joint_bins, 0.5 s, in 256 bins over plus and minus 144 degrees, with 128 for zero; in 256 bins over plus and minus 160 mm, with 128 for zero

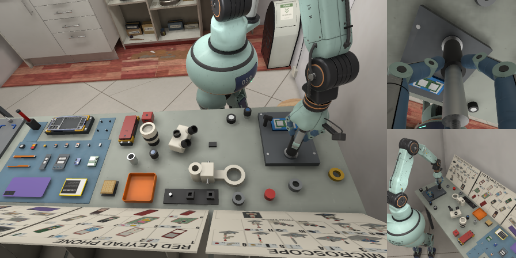R joints 23 31 106 2 38 111, 437 -196 936, -1 -1 -100, -72 -70 1, 27, tips 0 -19 146, 20 11 146, -20 12 146. Torso joints 311. Base. Camera 549 -637 1514, -52 34 -79, 67 73 -13

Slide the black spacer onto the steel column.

128 129 128 128 127 128 58 129 115 132 143 136 134 113 137 134 128 128 128 128
